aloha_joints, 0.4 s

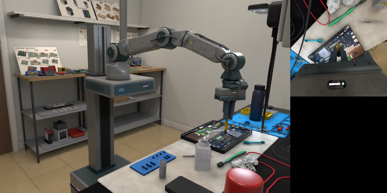R joints -2 72 -6 39 6 68 -150, 776 5 131, 1 0 -100, -53 -85 -1, 10. Torso joints 561. Base. Camera 1150 -848 409, -69 69 -23, 70 71 2
[-0.040, 1.256, -0.105, 0.680, 0.110, 1.195, -2.615, 0.09, 0.561, 0.000, 0.000, 0.000]

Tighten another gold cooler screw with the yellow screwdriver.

[-0.085, 1.248, -0.247, 0.719, 0.259, 1.178, -1.882, 0.00, 0.560, 0.000, 0.000, 0.000]
